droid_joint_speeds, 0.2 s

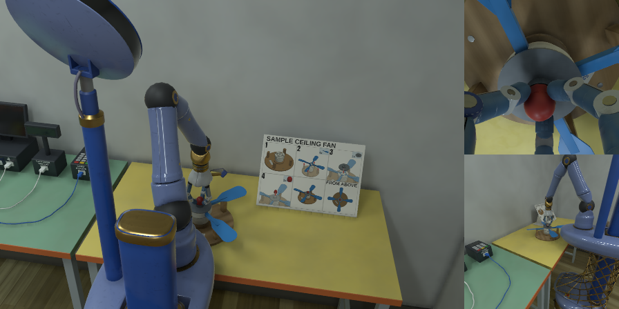R joints -31 24 -37 132 28 32 161, 395 -11 122, 0 0 -100, -99 15 0, 23, tips 0 -20 146, 17 5 145, -16 13 146. Torso joints 594. Base. Camera -931 -303 1210, 83 11 -54, 16 -99 4

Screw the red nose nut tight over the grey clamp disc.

[-0.07, 0.04, -0.08, 0.00, 0.10, 0.00, 0.27, 0.95, 0.000, 0.000, 0.000, 0.000, 0.006, 0.000, -0.005, -0.005, -0.005, 0.000, 0.000, 0.000, 0.00]
